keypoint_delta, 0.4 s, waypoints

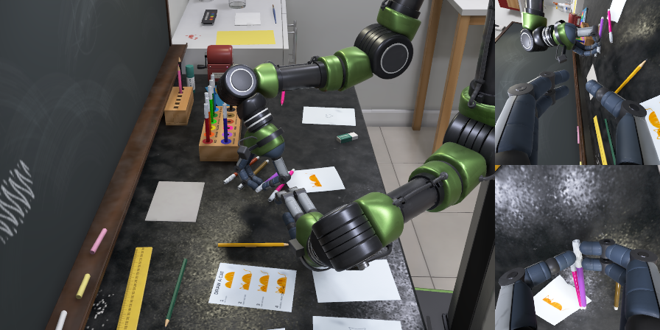R 20 695 992, -5 99 -12, -86 1 51, 5, tips 0 -11 129, 12 11 130, -12 12 130. L 62 591 781, -33 15 93, 12 99 -12, 22, tips 0 20 146, 12 -19 147, -12 -18 146. Base. Camera 734, -1 54 84, 100 2 0

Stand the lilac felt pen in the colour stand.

R521453597425465428437463427t500502499i500497499m500497499 L500500500500496501501504500t500499500i500500500m500500500 B500500500
